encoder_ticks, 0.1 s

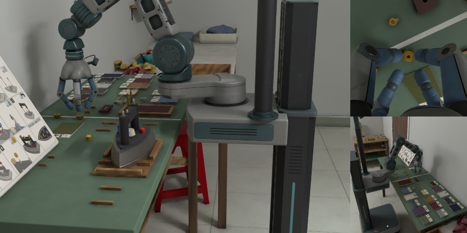R joints -18 25 17 116 0 47 -116, 561 13 54, 0 0 -100, -33 94 0, 35, tips 0 -27 157, 26 0 157, 0 27 157, -26 0 157. Torso joints 581. Base. Camera -12 1470 493, 15 -94 -31, -99 -15 -2
1841,2328,2239,3366,2047,2587,730,35,0,-27,157,26,0,157,0,27,157,-26,0,157,581,0,0,2048

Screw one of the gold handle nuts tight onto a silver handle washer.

1843,2327,2268,3379,2047,2544,732,35,0,-28,157,27,0,158,0,26,157,-27,0,157,581,0,0,2048
